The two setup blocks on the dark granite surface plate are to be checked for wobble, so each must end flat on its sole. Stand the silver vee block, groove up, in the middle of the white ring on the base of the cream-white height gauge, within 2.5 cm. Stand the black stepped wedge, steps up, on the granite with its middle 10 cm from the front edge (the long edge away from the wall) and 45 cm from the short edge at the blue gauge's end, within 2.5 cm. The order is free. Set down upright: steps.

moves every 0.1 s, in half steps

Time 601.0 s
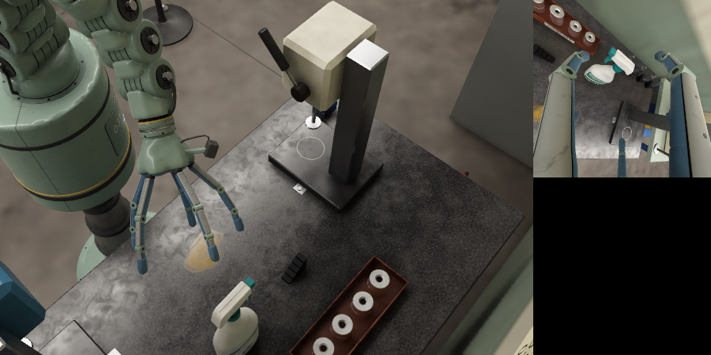C558 R463716351517573434407490465182t500400692i595469692m559581692r441581692l405469692e428610407

hold
R509506505504502495500t500506500i494502500m497495500r503495500l506502500
R521518513510506488500t500512500i489504500m493491500r507491500l511504500
R535528521516512480500t500511500i489504500m493491500r507491500l511504500
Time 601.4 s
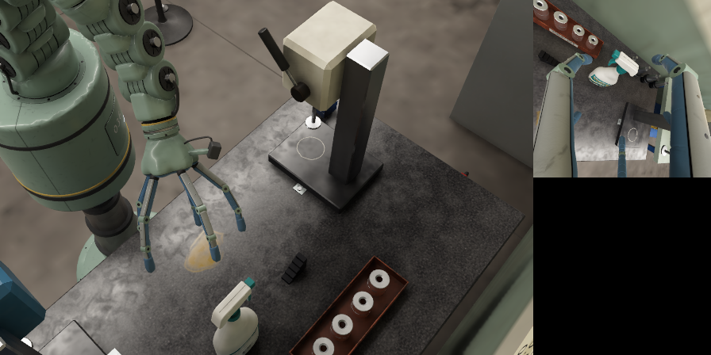C558 R466718353519575437405497468169t500409692i586472692m553574692r447574692l414472692e428611406

R548536527525516474500t500509500i490503500m494491500r506491500l510503500
R557540532530518471500t500506500i490503500m494491500r506491500l510503500e497530455
R564542536532518470500t500505500i490503500m494491500r506491500l510503500e495536453
R568542537534518469500t500505500i490503500m494491500r506491500l510503500e499538454
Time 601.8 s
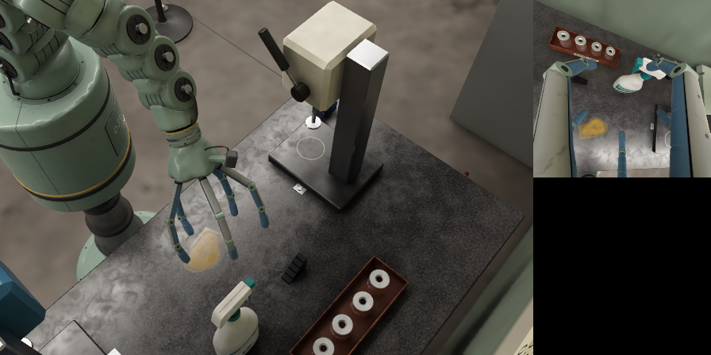C558 R479728361527583451404522484146t500418692i574476692m546563692r454563692l426476692e429617398

R571542536536520469500t500507500i490503500m494491500r506491500l510503500e501540456
R566546530536520469500t500508500i489503500m493491500r507491500l511503500e497552453
R562554531538518470500t500509500i489503500m493491500r507491500l511503500e492564450
R556556523538520470500t500509500i489503500m493491500r507491500l511503500
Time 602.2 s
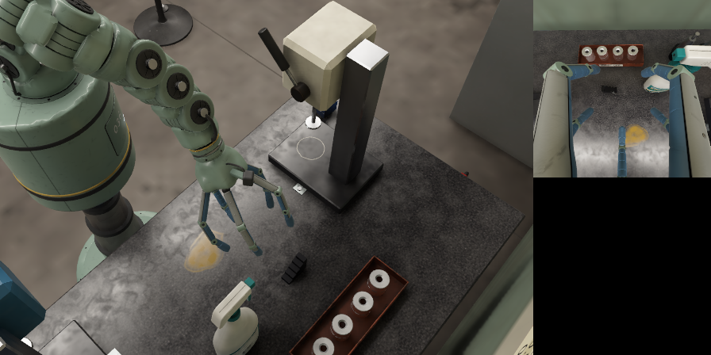C558 R494738369538587469410543508121t500428692i561480692m538552692r462552692l439480692e431628389

R551560519540520472500t500509500i489504500m493491500r507491500l511504500
R543562515540520477500t500509500i489504500m493491500r507491500l511504500
R539558508541522481500t500509500i489504500m493491500r507491500l511504500
R530550505537520488500t500510500i489504500m493490500r507490500l511504500
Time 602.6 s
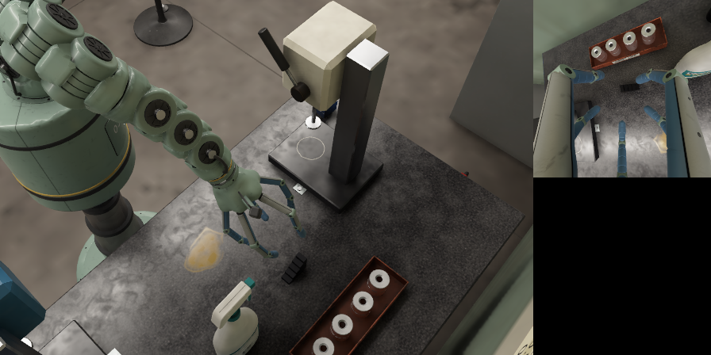C558 R504751373547587488420548536094t500440692i547485692m529540692r471540692l453485692e434640382

R521536498528516492500t500510500i488504500m493490500r507490500l512504500
R516526496521514494500t500510500i488504500m493490500r507490500l512504500
R514524496520512496500t500512500i495502500m497496500r503496500l505502500
R518526495520512496500t500512500i495502500m497495500r503495500l505502500
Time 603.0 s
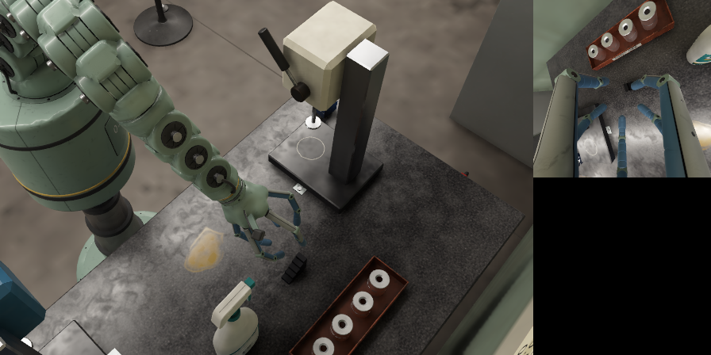C558 R507757373548587496425544550070t500451692i536488692m522531692r478531692l464488692e446641381

R518532495524516497500t500512500
R516536494526518497500t500502499i495501499m497496499r503496499l505501499
R517538493527518500500t500512497i481506495m489484495r511484495l519506495
R516544488527518502500t500504500i499500500m500499500r500499500l501500500
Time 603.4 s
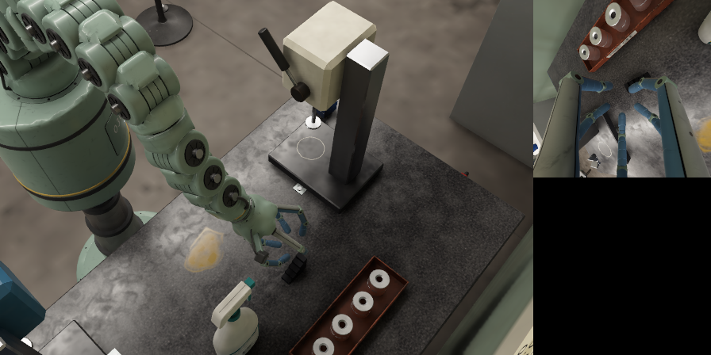C558 R511765373549587506433533566053t500462691i529491690m518525690r482525690l471491690e455648380

R518546482524516503500t500512498i488504497m493490497r507490497l512504497
R515540484518512501500t500498501i510497502m506508502r494508502l490497502
R511530484509508498500t500498501i507498501l493498501
R507514490m506508502r494508502
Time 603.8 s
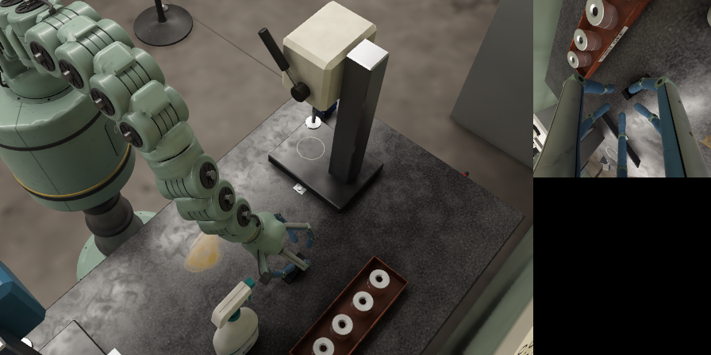C558 R514773370548587513438522576052t500466691i531490691m519526691r481526691l469490691e457658375

R501506496
hold
R500500500500500500500
hold
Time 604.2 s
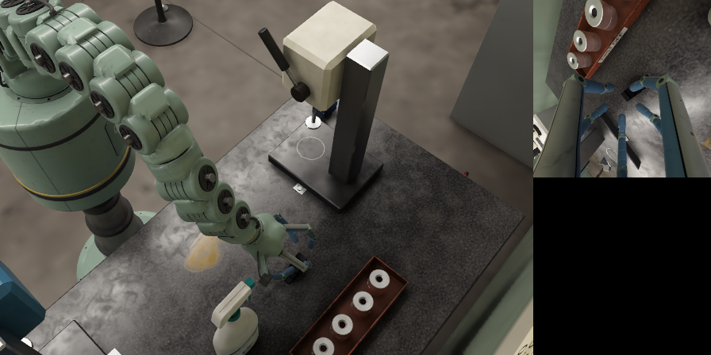C558 R515774370548587513439522576055t500466692i532489691m520527691r480527691l468489691e457659375

hold
Rt500502500i491503501m499499501r501499501l487496501
Ri484505496m499499500r501499500l486495501
Ri483506495l486496500
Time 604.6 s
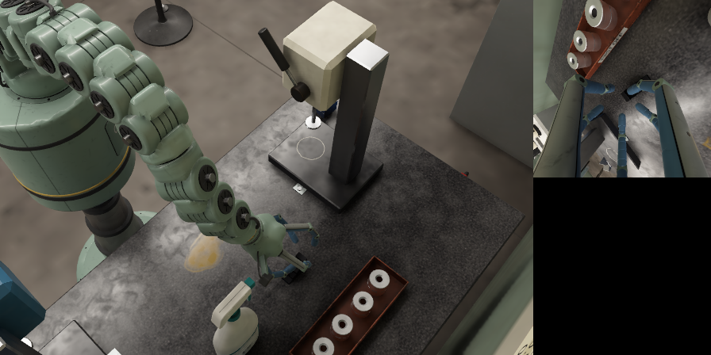C558 R515774370548587513439522576053t500468692i521493690m519527692r481527692l456486692e457659375

Ri483505494l491497499
Ri484505493
Ri484505493
Ri485505492
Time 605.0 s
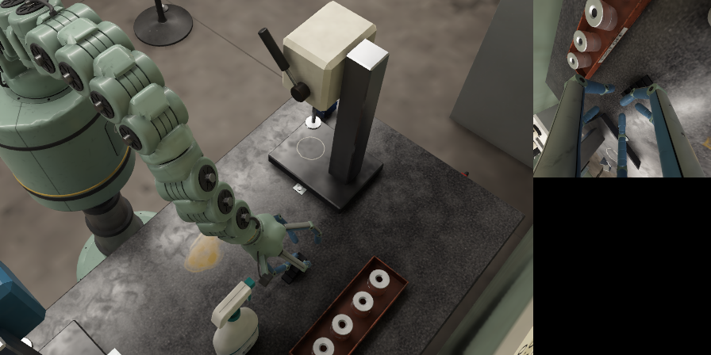C558 R515774370548587513439522576052t500468692i501500681m519526691r481526691l449484691e457659375

Ri485505491
Ri486505490
Ri486505490
Ri487504489
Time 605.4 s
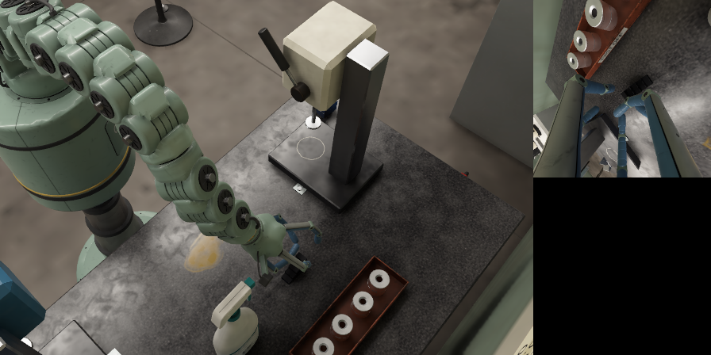C558 R515774370548587513439522576052t500468692i486505671m519526691r481526691l449483691e457659375

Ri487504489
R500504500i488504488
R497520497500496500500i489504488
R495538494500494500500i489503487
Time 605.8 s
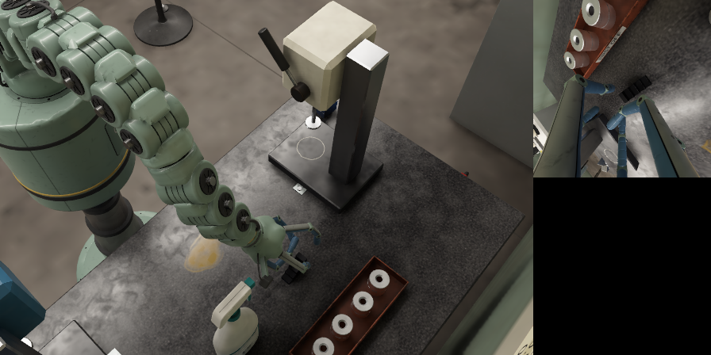C558 R514777370547587514437522575052t500468692i468510654m519526691r481526691l449483691e457661374

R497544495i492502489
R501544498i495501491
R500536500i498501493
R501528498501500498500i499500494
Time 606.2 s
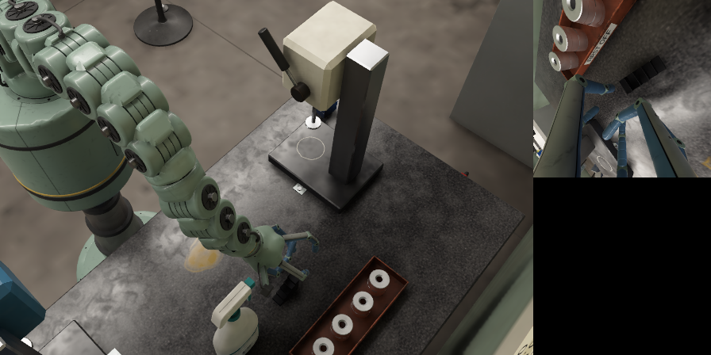C558 R514785369548587515436522574052t500468692i462512642m519526691r481526691l449483691e457669371

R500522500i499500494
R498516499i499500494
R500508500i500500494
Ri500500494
